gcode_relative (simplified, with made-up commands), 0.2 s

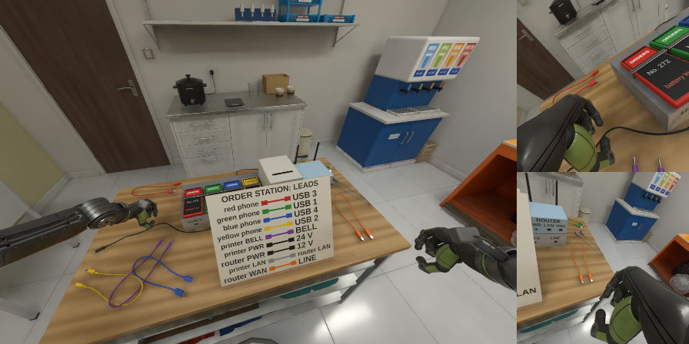R 334 -372 200, 11 25 -96, 90 -43 -1, 10, tips 18 29 107, 17 65 108, 6 44 74, -10 40 66, -21 39 59. L 477 431 67, 4 -16 -99, -97 -26 0, 9, tips 18 -29 106, 18 -64 108, 6 -43 74, -10 -40 66, -22 -39 60. Base. Head 4 39. Camera 106 6 630, 78 5 -63, 7 -100 0

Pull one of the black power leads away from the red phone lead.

T1 G91 G1 X0.3 Y0.1 Z-0.1 A0.0 B0.0 C0.0 S10.0
T2 G91 G1 X12.1 Y4.7 Z-17.4 A-0.1 B0.1 C2.0 S9.6
